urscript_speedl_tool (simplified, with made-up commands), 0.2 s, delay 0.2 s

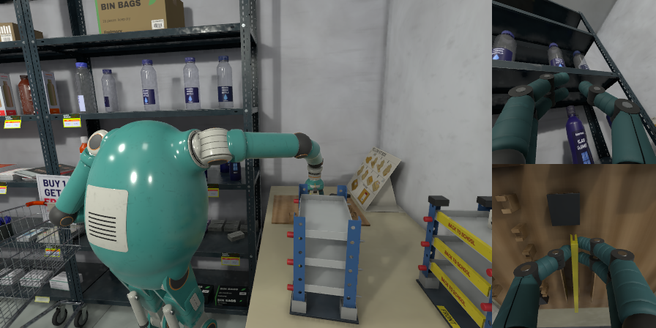R 318 497 1280, 2 99 14, -99 0 13, 3, tips 0 -10 145, 12 10 146, -12 10 146. L -424 219 1306, 45 -83 34, 84 26 -47, 13, tips 0 15 145, 12 -15 146, -12 -15 146. Base. Camera 539, -1 21 98, 100 3 0

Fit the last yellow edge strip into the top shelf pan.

right: speedl(in_tool([-0.006, 0.003, -0.041, 0.00, 0.00, 0.00]), a=5)
right: rq_move(255)
right: set_thumb([0.000, 0.000, 0.000])
right: set_index([0.000, 0.000, 0.000])
right: set_middle([0.000, 0.000, 0.000])
left: speedl(in_tool([0.000, 0.000, 0.000, 0.00, 0.00, 0.00]), a=5)
left: rq_move(229)
left: set_thumb([0.000, 0.000, 0.000])
left: set_index([0.000, 0.000, 0.000])
left: set_middle([0.000, 0.000, 0.000])
set_base([0.000, 0.000, 0.00])
